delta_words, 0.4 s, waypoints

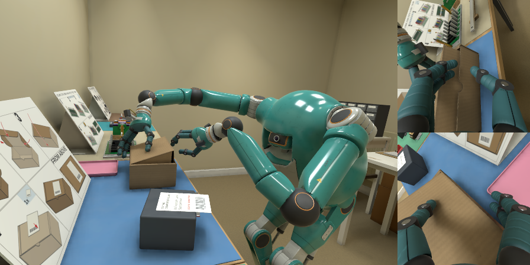R -212 234 736, -2 74 -67, -86 33 39, 103, tips 0 -62 145, 12 58 147, -12 58 147. L -59 228 803, -76 47 46, 59 79 17, 26, tips 0 21 146, 12 -19 147, -12 -25 148. Base. Camera 325, 1 20 98, 100 -7 0

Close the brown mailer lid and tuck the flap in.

R right 2 down 1 near 1 tipaway 1 ccw 13 tipleft 12 open 14t500490499i500506499m500506499 L right 38 up 3 near 34 tipnear 2 ccw 1 close 2t500500500i500500500m500505499 B500500500
